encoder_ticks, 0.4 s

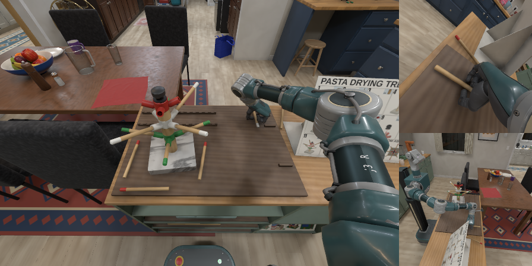R joints 88 29 -110 62 69 -94 128, 649 -273 8, 0 1 -100, -4 -100 -1, 11, tips 18 28 106, 18 65 107, 7 44 74, -10 40 66, -21 39 60. Torso joints 619. Base. Head 0 50. Camera 131 -3 536, 64 0 -77, 0 -100 0
3055,2374,801,2751,2834,980,3507,11,18,28,106,18,65,107,7,44,74,-10,40,66,-21,39,60,619,0,0,2048,2048,2617

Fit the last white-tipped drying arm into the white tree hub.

3054,2374,801,2751,2833,981,3508,5,18,33,106,18,61,107,7,44,74,-10,40,66,-21,39,60,619,0,0,2048,2046,2617
